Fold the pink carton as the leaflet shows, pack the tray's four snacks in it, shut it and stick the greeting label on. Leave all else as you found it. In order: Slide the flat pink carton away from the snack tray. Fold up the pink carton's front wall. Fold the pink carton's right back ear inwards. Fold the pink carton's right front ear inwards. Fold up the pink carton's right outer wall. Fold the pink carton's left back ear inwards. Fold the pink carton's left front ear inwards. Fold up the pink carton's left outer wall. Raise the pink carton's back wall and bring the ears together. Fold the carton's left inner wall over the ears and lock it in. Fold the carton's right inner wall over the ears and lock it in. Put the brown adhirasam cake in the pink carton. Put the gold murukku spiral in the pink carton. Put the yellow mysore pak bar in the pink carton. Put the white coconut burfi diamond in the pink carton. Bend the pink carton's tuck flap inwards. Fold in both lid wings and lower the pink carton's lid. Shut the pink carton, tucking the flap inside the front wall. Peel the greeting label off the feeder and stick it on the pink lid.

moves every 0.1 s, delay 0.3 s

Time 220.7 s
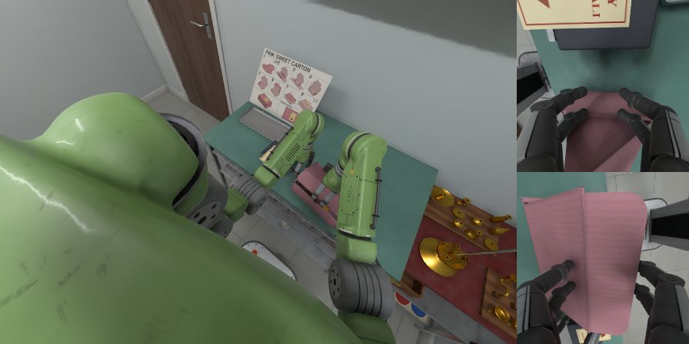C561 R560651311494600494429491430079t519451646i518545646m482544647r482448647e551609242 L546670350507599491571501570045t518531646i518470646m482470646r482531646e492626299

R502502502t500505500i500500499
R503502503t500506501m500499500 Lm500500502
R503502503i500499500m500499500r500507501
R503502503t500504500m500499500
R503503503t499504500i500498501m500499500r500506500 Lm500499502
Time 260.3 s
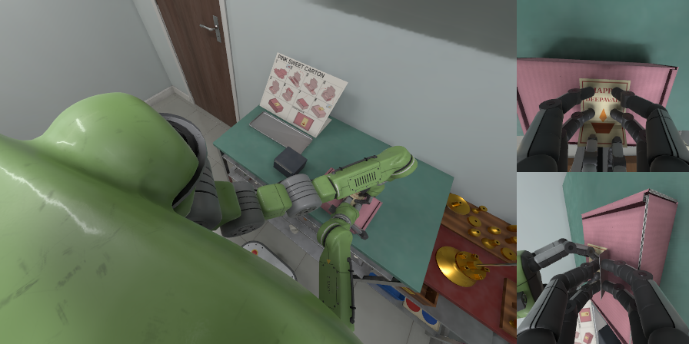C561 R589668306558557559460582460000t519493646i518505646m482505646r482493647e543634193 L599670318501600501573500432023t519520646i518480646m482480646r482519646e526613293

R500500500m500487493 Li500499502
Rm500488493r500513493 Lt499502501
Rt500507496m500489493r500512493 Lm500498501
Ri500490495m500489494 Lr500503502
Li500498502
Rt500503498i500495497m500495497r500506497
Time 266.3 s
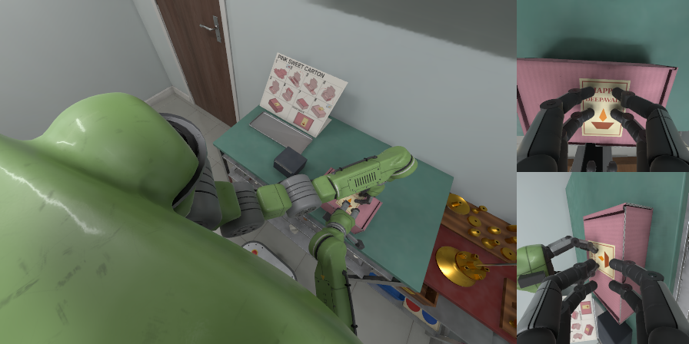C560 R581663298559554560462584462018t519483647i518517646m482516646r482483646e546632183 L600670318501600501573500432024t518520647i518480646m482480647r482520646e526613293

R489524494508499492500 Li500494503
R497532500
R504529506 L493508496
R508519508 L488506492
R506509506 L485506488
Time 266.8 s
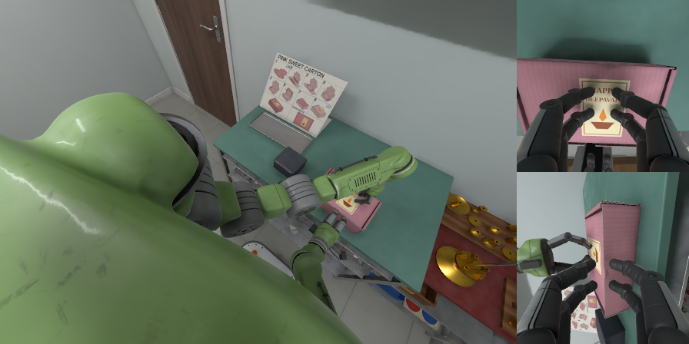C560 R575674294566534568476594476018t519483647i518517646m482517646r482483646e554634180 L599670318501600501573500432024t518520647i518480647m482480647r482520646e526613293

L484506487
L484506486i500494502
L484506486
L485506486t500499500
L486506488i500495501
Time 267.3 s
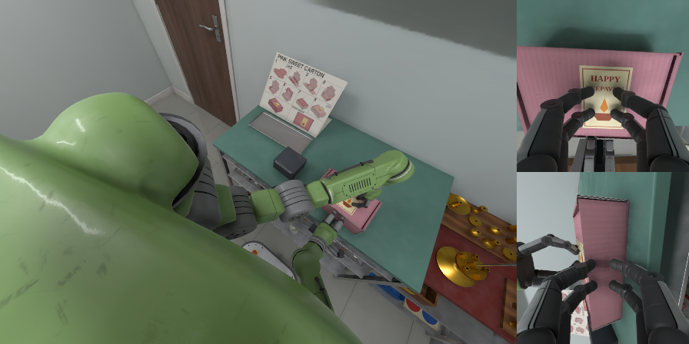C561 R577679296565534567476594476018t519483647i518517646m482517646r482483646e551636182 L594670313501600502573500432027t518522647i518479647m482480647r482520646e520617290

L489506492i500496501
L493506495t500499499
Li500497501
hold
Li500498501
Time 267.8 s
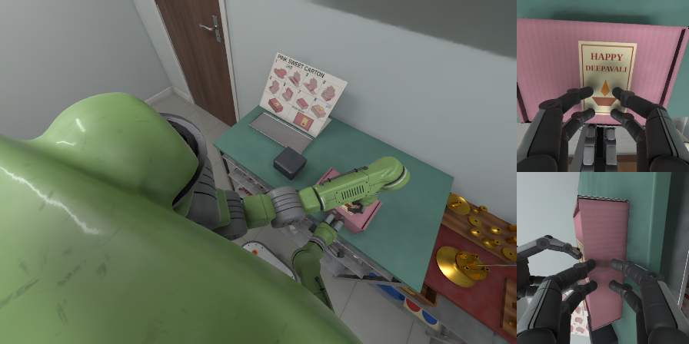C561 R577679296565534567476594476018t519483647i518517646m482517646r482483646e551636181 L590671309501600502573500431026t519520647i518478647m482480647r482520646e516619287

hold
R498499499 Li500499501
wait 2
R499499500 Li500500502
Lt500500501
Li500501502
L496505498499500500500
L496506498501500498500i500501501
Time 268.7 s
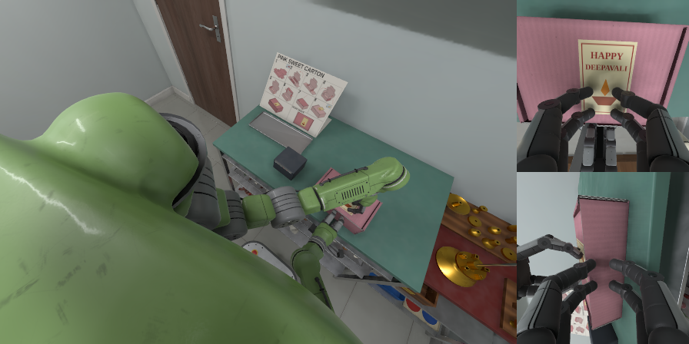C561 R577679296565534567476594475018t519483647i518517646m482517646r482483646e551636181 L590671309501600502573501432026t518520647i518478647m482480647r482520646e516619287

L496506498503500497500t500500499
L497507498503500496500
L497507498503500497500i500501500m500499500
R499500500
Li500501499
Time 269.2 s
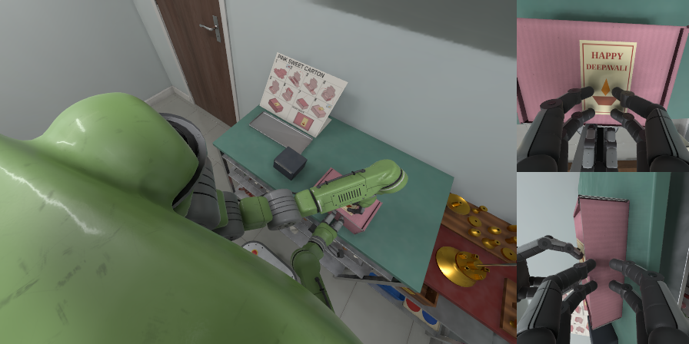C561 R577679296565534567476594476018t519483647i518517646m482517646r482483646e551636181 L590671309505600506573500431025t518520646i518479648m482480646r482520646e513622286

Lm500500501r500501501
hold
L497500499r500501502
L497486499m500501502r500502502
R497497494t500495499i500505500m500505500r500495500 L493472505t500506501i500494500m500493502r500508502
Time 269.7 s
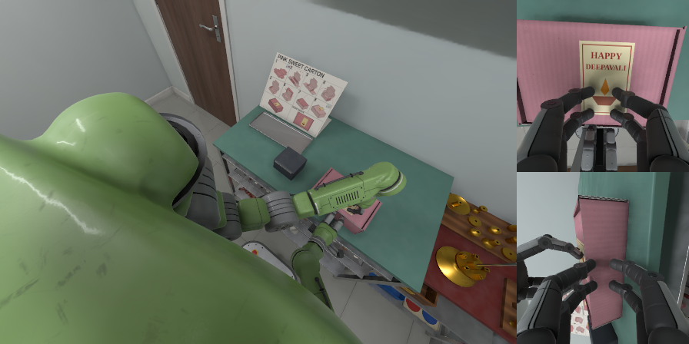C561 R577679296565534567476594476018t519483647i518517646m482517646r482483646e551636182 L590671309507600507573500431024t518520646i518480647m482479646r482519646e512622285

R490491481t500489499i500510500m500511500r500489500 L484464515500500499500t500508501i500492500m500492500r500509500
R485487470t500490500i500510500 L473468524t500507500r500507499
R483485467 L466475530r500503499
R484486468 L464484534
R484486468e542490501 L463489536
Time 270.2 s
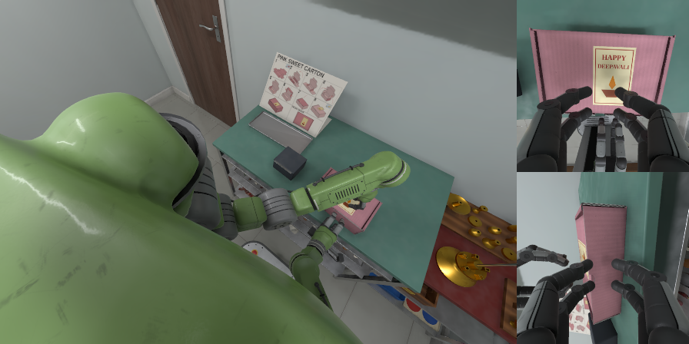C561 R573675287565535567476594475036t519473646i518526646m482526646r482474646e556633177 L582657315508599507573499431038t518527647i518473647m482473647r482528647e509618287

R488489474i500501500m500501500e538494507 L462492537
R493495486e521498507 L462492537
Re506501503 L461492537
L461492536
R499499499 L468494529
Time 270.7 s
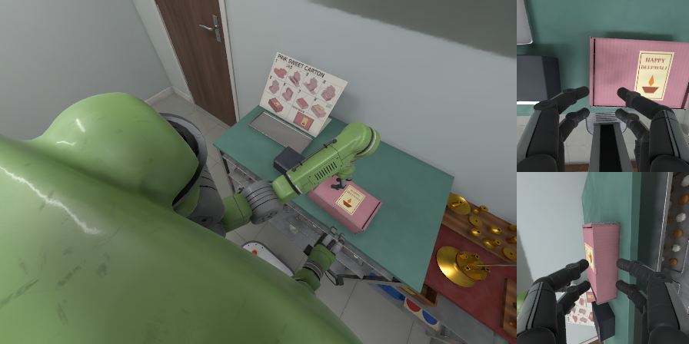C561 R567670275565535568476594475039t519472647i518528646m482528646r482472646e574628176 L563652334508599507573499431040t518528646i518472647m482472647r482528647e498617291

L483496516
hold
hold
hold
hold
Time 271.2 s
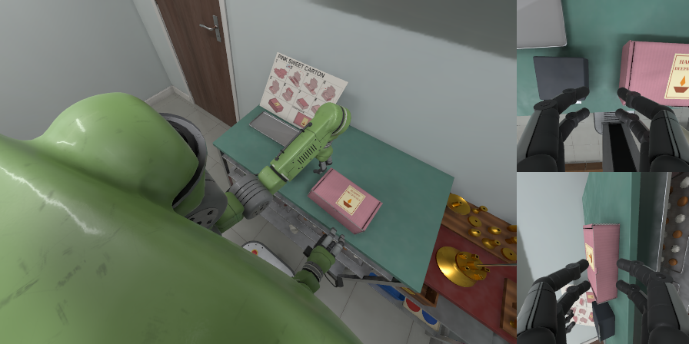C561 R567670275565534567476594475039t519472647i518528646m482528646r482472646e574628176 L553650343507600507573499431040t518528646i518472647m482472647r482528647e493615294

hold
L498500500
R498500500 L498500500
hold
hold
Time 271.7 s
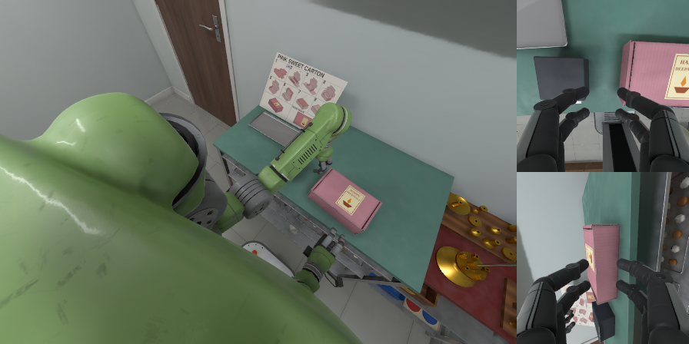C561 R567670275565534567476594475039t519472647i518528646m482528646r482472646e574628176 L553650343507600507573500431040t518528646i518472647m482472647r482528647e493615294

R499499499
hold
hold
hold
hold
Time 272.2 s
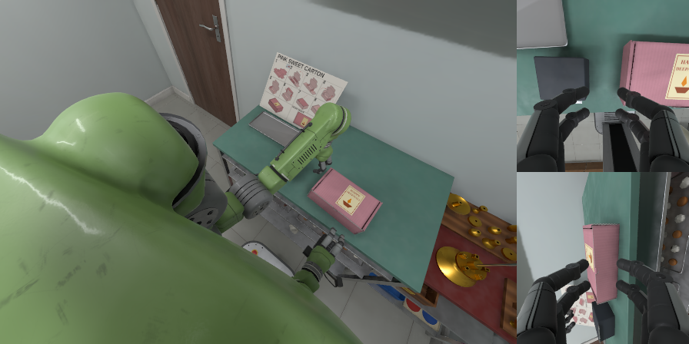C561 R567670275565534567476594475039t519472647i518528646m482528646r482472646e574629177 L553650343507600507573500431040t518528646i518472647m482472647r482528647e493615294

hold
hold
hold
hold
hold
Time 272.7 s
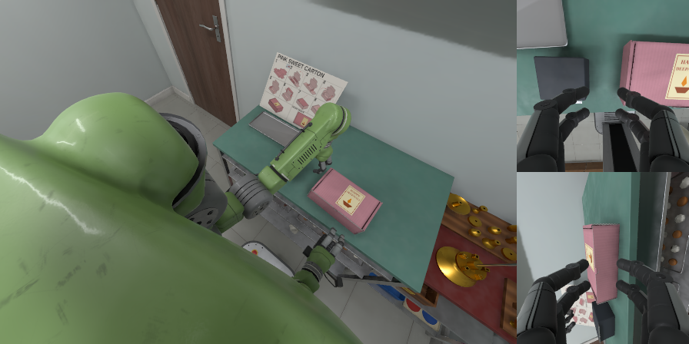C561 R567670275565534567476594475039t519472647i518528646m482528646r482472646e574629177 L553650343507600507573500431040t518528646i518472647m482472647r482528647e493615294

done
